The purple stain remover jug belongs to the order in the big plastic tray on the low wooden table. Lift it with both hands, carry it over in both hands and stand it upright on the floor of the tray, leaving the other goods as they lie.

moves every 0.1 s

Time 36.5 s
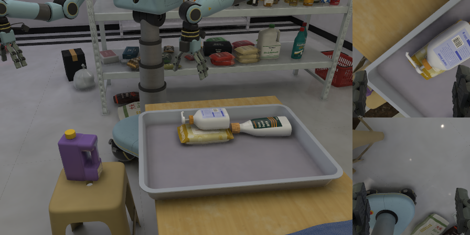C532 R322620547500600500417500556104e367576612 L507616514500600500583500444104e574537550

L500500500500500500460
L497501501500495501460
L493502501500488503460
L488505500501480506460
L484508500502473508471
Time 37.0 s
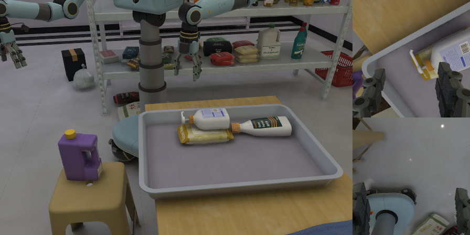C532 R322620547500600500417500556104e367576612 L503618514494600501593506463061e574544552

L481512500503468510500
L478514500504464511500
R500499501 L478516500506461511500
L478518500507460511500
L480519500508461511500
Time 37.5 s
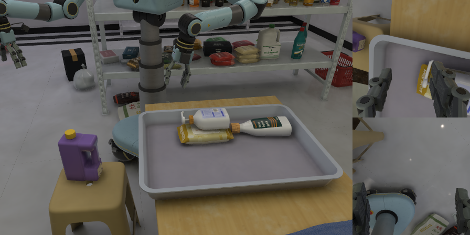C532 R322619547500600500417500556104e367576612 L493625513477597501595523523054e571562559

L481519500510461511500
L483520500511461510500
L484521500512462510500
L485521500513463511500
L487521500514463511500
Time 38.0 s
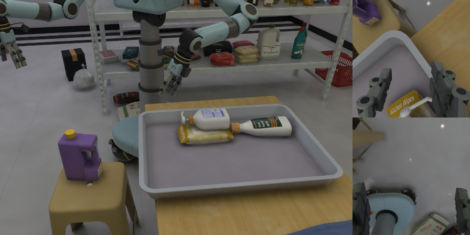C532 R322619547500600500417500556104e367576612 L483637513457590498545524586054e567577568

L489521500516463511500
L491520500517464511500
L492524501515469510500
L492530501512476507500
L494532501507486504500
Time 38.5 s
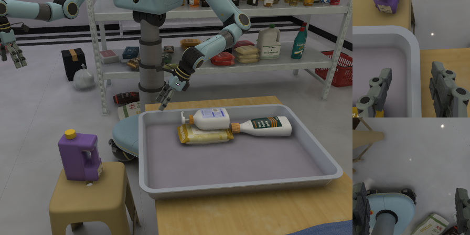C532 R322619547500600500417500556104e367576612 L478651513445583494491501600054e561587576

R500500500 L496529501
L498524501500499500500
L499519501500500500461
L500512501
L501505500
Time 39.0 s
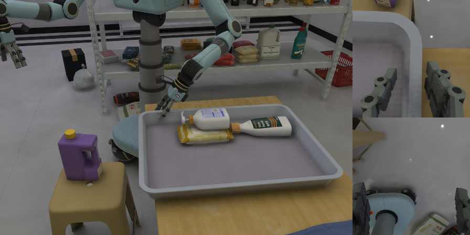C532 R322620547500600500417500556104e367576612 L478661513444583494489500599034e554595581

hold
hold
L500499500
hold
hold
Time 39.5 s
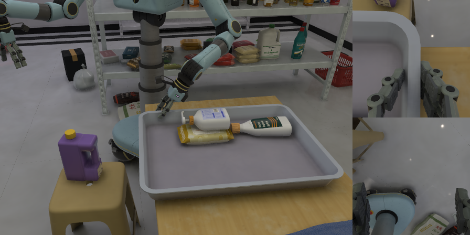C532 R322620547500600500417500556104e367576612 L478661513444583494490501599019e553595581

hold
hold
L500498500
hold
hold
L501498504501499500500
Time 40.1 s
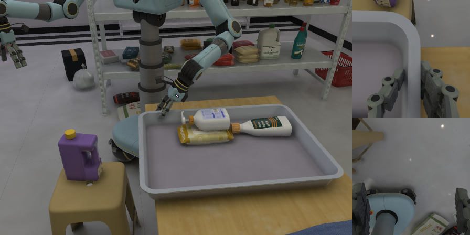C532 R322620547500600500417500556104e367576612 L478661513444583494490501600019e553595581

L501498509501500500500
L502498515501502500500
L502498520501504500500
L503498526502505500500
L503498531502506501500
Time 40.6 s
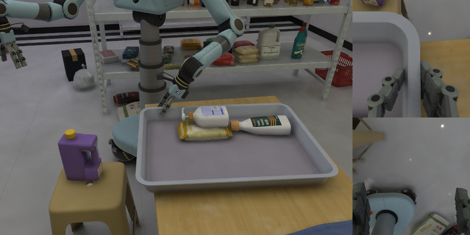C532 R322620547500600500417500556104e367576612 L479661522445583497497501600019e557593584

L503498534502506501500
L502498534502507501500
L501498533502507501500
L501498533502507501500
L500498534502506501500
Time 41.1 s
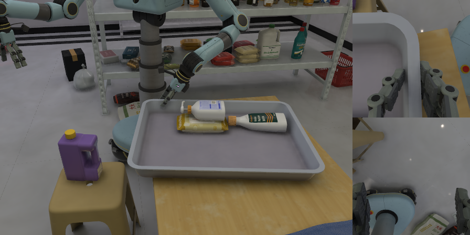C532 R322620547500600500417500556104e367576612 L480661538445584504509501600018e563590592

L500498534502506501500
L499498533502506501500
L499498532502506502500
L499498529502505502500
L499498524502503501500
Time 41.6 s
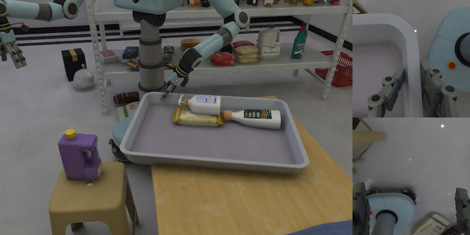C532 R322620547500600500417500556104e367576612 L480661555446583510521502598018e565588602

L498498517502502501500
L499498512502501501500
L500498507
hold
hold
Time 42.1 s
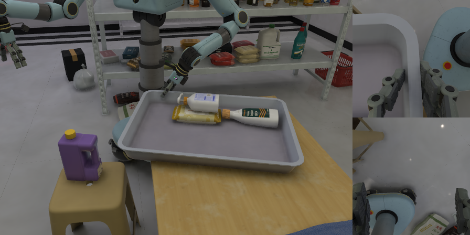C532 R322620547500600500417500556104e367576612 L480661559446583512523501597018e565588605

hold
L499498505502501500504
L498498510502502500500
L496498515501503501500
L496498520501504501500
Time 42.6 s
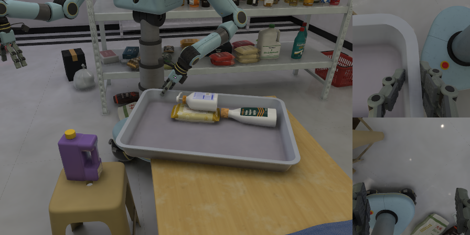C532 R322620547500600500417500556104e367576612 L479661563447584513526502597017e564589608

L495498527502506501500
L494498531503507501500
L493498533503507501500
L493498533503507501500
L494498534503507501500
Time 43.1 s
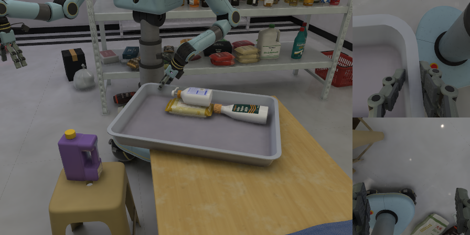C532 R322620547500600500417500556104e367576612 L476661578449584518536502593017e559591622

L494498534503507501500
L494498533503507501500
L494498533503507501500
L494497533503507501500
L494497532503507501500
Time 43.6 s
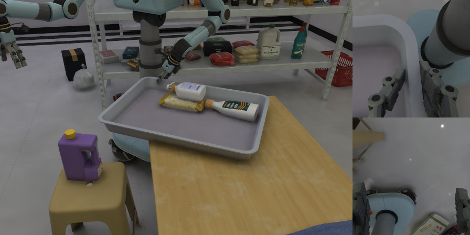C532 R322620547500600500417500556104e367576612 L474661594451584524546502589017e550589640

L494497528503506501500
L495497523503506500500
L496497517
L498497512503504500500
L500497507
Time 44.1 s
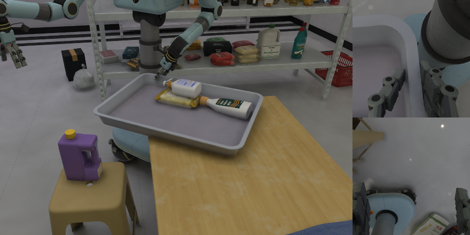C532 R322619547500600500417500556104e367576612 L471661605452584527552502586017e542587651

hold
hold
hold
L500498500502502500535
hold
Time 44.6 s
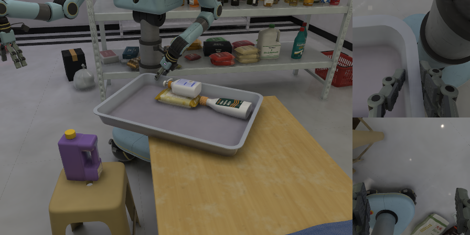C532 R322619547500600500417500556104e367576612 L471661605452583528552502585021e541587652

hold
hold
L501500501
hold
L500495500
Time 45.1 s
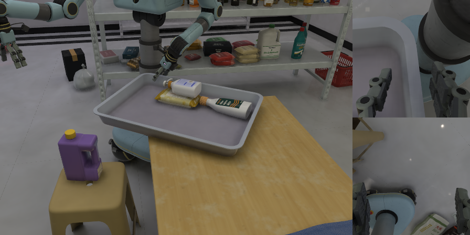C532 R322620547500600500417500556104e367576612 L471660606453583530553500585054e542587651

L500486499
R503499498499498499500 L499477496500499500500
R507500495498494498500 L496472490
R513500491496489496500 L491472479501496501500
R518501487493484494500 L485475465501491502500
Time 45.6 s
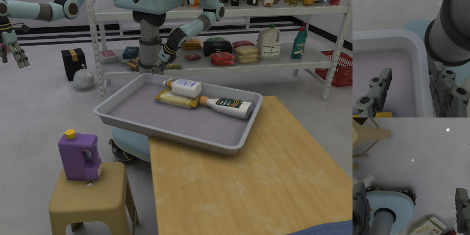C532 R326620544505600496412506546104e367576612 L469648599451583528550500587054e544588648

R523500483491480493500 L479479453501489503500
R526500480489477492500 L475482445501489503500
R529500478487475492500 L474483440500490502540
R530501477486475492500 L474484439500492502540
R531500477485476493500 L474484440500493502540
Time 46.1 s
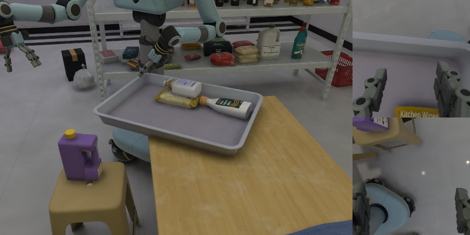C532 R340620533523595480403524502104e370577611 L456639570444580520534500594072e543602620

R532499476484477493500 L474485440500493502539
R532500477483477493500 L474485440500493501500
R532500476481478494500 L474484440500494501500
R533500475480479494500 L473483440500494502500
R535499475479480495500 L473483441499494501500
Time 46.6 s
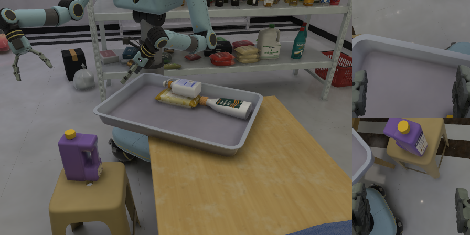C532 R358620520544582464414526456104e373578609 L442630539440579515523499597104e529608590

R535499475478481495500 L473483442499495501500
R535500474477482496500 L473483442499495501500
R534499475477485497500 L473483442499495501500
R530499478479488497500 L473483442499495501500
R525499482483491498500 L473483442499495501500
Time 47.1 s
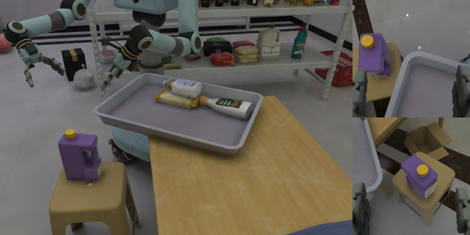C532 R374620509559565451431509428104e377577607 L429622511438578510516500599104e509605566

R518499486487494499500 L473483442499496501500
R511499491492496499500 L475484447499496501500
R505500497 L478485454499496501500
R501499500499500500500 L482488464499497500500
L486492473499498500500
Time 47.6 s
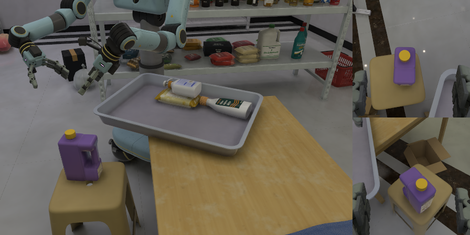C532 R379620504563557447436500423104e378575605 L416613483436577507510499600104e492592547

L491496484
L497499493499499500500
hold
hold
hold
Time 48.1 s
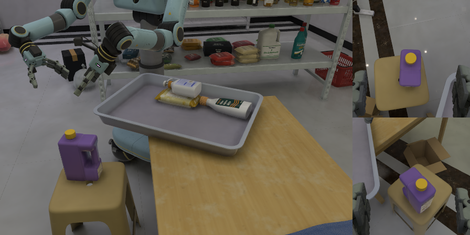C532 R379620504563557447436500423104e378575605 L415613480436577505508500600104e489588545

hold
hold
L500501502
hold
L500501501
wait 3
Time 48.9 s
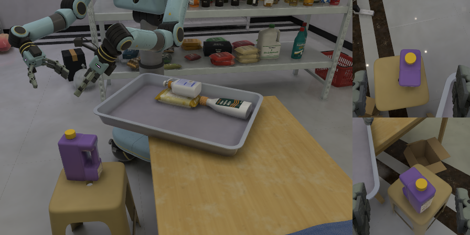C532 R379620504563557447436500423104e378575605 L415613480436577505508500600104e489589545

R501503500e500504500 L500503500e500503500
R501509500e500510500 L500509500e500509500
R501516500e500519500 L500516501e500517500
R500521500e500524500 L500521501e500522500
R500526501e500526500 L501526501e500524500
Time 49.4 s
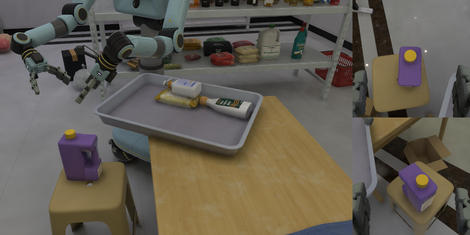C532 R379628504563557447436500423104e378582605 L415621481436577505508500600104e489595545

R500525501e500525500 L501525500500500500500e500524500
R500523500e500525500 L500522500e500523499
R500520500e500526500 L500520500e500523499
R500521500e501526500 L500520500e500523499
R500520501e501526500 L500520500e500523499
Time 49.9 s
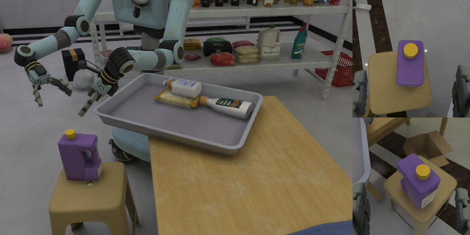C532 R379640504563557447436500423104e379595605 L415633480436577505508500600104e489607545

R501520501e501526500 L500520500e500523499
R501519500e501526500 L500519501e500523499
R500519500e500526500 L500519501e500523499
R500520500e500526500 L500520500e500523498
R500520501e500526500 L500520500e500523498
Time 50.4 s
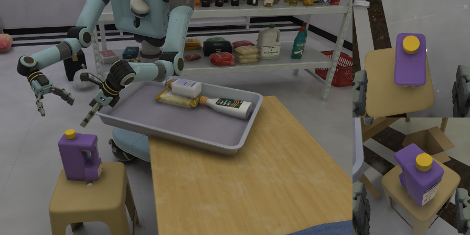C532 R379651504563557447436500423104e379609605 L415644480437577506508500600104e490619544

R500520501e501526500 L500520500e501523498
R500519500e500526500 L500519500e501523498
R500519500e501526499 L501518500e501524498
R500517500e501527500 L500517500e501524498
R500514500e501527500 L500514500e500523497
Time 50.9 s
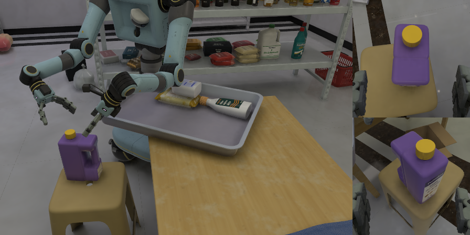C532 R379661504563557447436500423104e380623605 L415654480436577505508500600104e490632543

R500509500e501522500 L500509500e500518497
R500502500 L500502500
hold
hold
hold
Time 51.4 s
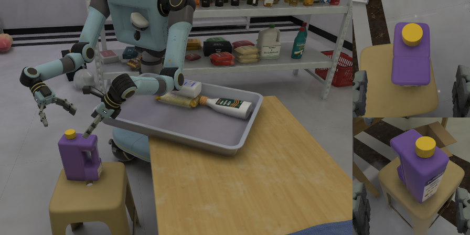C532 R379662504563557447436500423104e380628605 L415655480436577505508500600104e490636543

hold
hold
hold
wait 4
L497508501
L494519502500501499500
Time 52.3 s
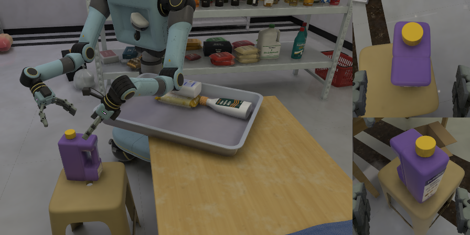C532 R379662504563557447436500423104e380628605 L414658480437577506509500600104e490636543

L490532503
L488538502499500499500
L489536502
L492529502
L494521502
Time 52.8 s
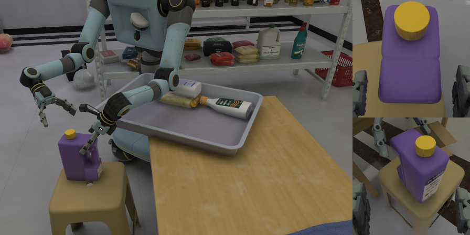C532 R379662504563557447436500423104e380628605 L409675481437578506509500600104e485638546

L496515502
L498507501
L500502500
hold
L500499500500500500460
L500499500500500500460
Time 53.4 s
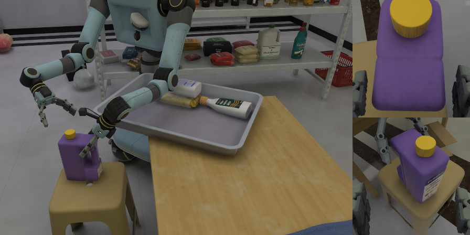C532 R379662504563557447436500423104e380628605 L408678481437578505509500600104e484638547

L500499500500500500460
L500500500500500500460
L500500501500500500460
L500500501500500500490
L500499501500500500490
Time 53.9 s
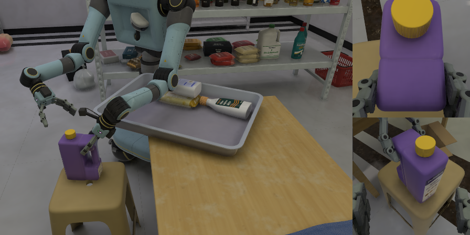C532 R379662504563557447436500423104e380628605 L408678481437578505508501600076e484638547

L500499501501501500490
L500500502501501500490
L500500502501501500490
hold
L500500501
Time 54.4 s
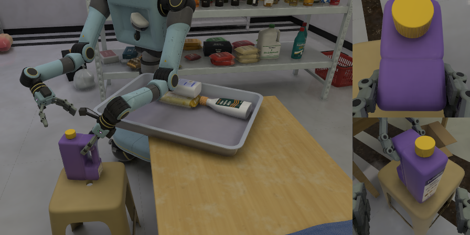C532 R379662504563557447436500423104e380628605 L408678481437578505509501600074e484638547

hold
hold
hold
L499499502501503500500
L499498502501507500500
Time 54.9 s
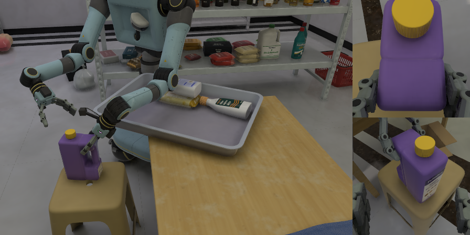C532 R379662504563557447436500423104e380628605 L408678481437578505510501599074e484638547

L498498503501512500500
L497498503501516500500
L496498503501517500500
L496498504501517500500
L496498504501518500500
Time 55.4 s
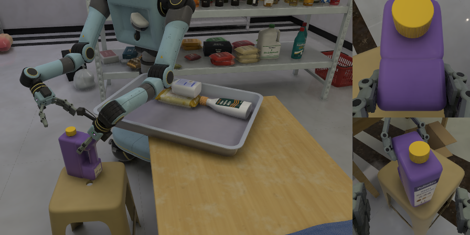C532 R379662504563557447436500423104e380628605 L406678482441578522536501593074e478630540

L496498504501518500500
L496498504500517500500
L496498504500516500500
L496499503501513500500
L498499502501509500500
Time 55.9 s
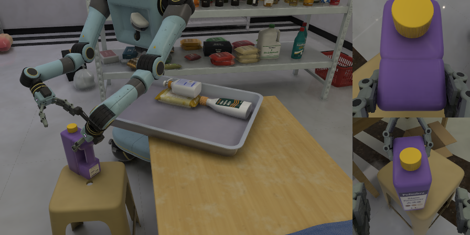C532 R379662504563557447436500423104e380628605 L404678484450578537560501580074e468615530

L500499502500505500500
hold
hold
hold
R506505497
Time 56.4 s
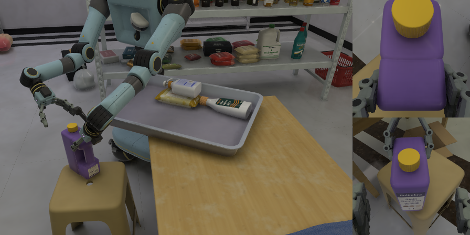C532 R379662504563557447436500423104e380628605 L403678484452578540565501576073e467611529

R512512492
R519521487
R522526483500499501500
R521525484
R517520487
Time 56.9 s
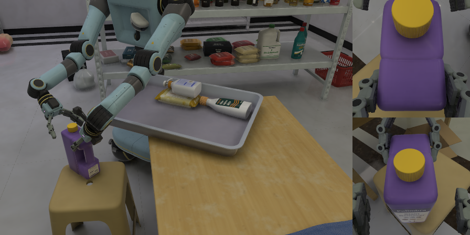C532 R387672498563558448437500423104e382622599 L403678484452578540565501576073e467611529

R512515491
R508510493
hold
hold
R500500500
